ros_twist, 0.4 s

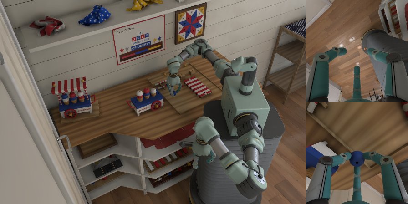R 377 -368 103, 0 0 -100, -71 70 0, 34, tips 0 -25 146, 22 13 145, -22 13 146. L 304 336 278, 0 0 -100, 42 -91 0, 60, tips 0 38 147, 33 -18 146, -33 -19 147. Base. Camera 496 1109 1395, 1 -73 -68, -100 2 -4

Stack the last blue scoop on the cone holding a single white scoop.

right_twist: {linear: {x: 0.155, y: 0.009, z: 0.172}, angular: {x: 0.00, y: 0.00, z: 0.23}}
right_gripper: {position: 0.019}
right_thumb: {thumb_x: 0.000, thumb_y: 0.000, thumb_z: 0.000}
right_index: {index_x: 0.000, index_y: 0.000, index_z: 0.000}
right_middle: {middle_x: 0.000, middle_y: 0.000, middle_z: 0.000}
left_twist: {linear: {x: 0.001, y: 0.001, z: 0.000}, angular: {x: 0.00, y: 0.00, z: 0.00}}
left_gripper: {position: 0.060}
left_thumb: {thumb_x: 0.000, thumb_y: 0.000, thumb_z: 0.000}
left_index: {index_x: 0.000, index_y: 0.000, index_z: 0.000}
left_middle: {middle_x: 0.000, middle_y: 0.000, middle_z: 0.000}
cmd_vel: {linear: {x: 0.000, y: 0.000}, angular: {z: 0.000}}
